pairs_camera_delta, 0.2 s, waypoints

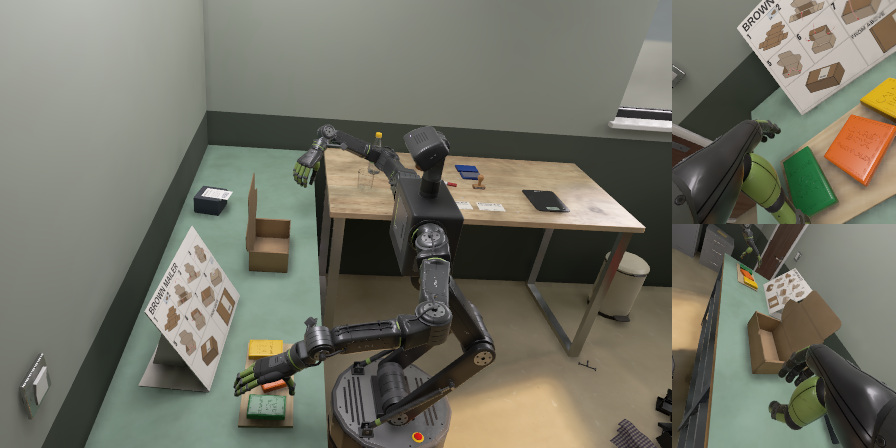R -116 -168 2123, -19 91 36, -49 23 -84, 36, tips 15 21 124, 21 72 125, 4 72 125, -13 73 121, -28 75 110. L -181 424 1329, -20 85 49, 98 16 11, 96, tips 15 21 118, 21 -115 119, 4 -115 120, -13 -115 116, -28 -113 96. Base. Camera 1130, 9 -86 -50

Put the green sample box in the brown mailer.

R: position x=+0 y=+0 z=+0 grip=-1 thumb thumb_x=+0 thumb_y=+0 thumb_z=+0 ring ring_x=+0 ring_y=-1 ring_z=+0 little little_x=+0 little_y=+0 little_z=+0 | L: position x=-1 y=+30 z=+10 rotation rx=-0.1 ry=+3.2 rz=+1.8 thumb thumb_x=+0 thumb_y=+0 thumb_z=+0 index index_x=+0 index_y=+0 index_z=+0 middle middle_x=+0 middle_y=+0 middle_z=+0 little little_x=+0 little_y=+0 little_z=+0 | base forward=+0 left=+0 turn_left=+0.0
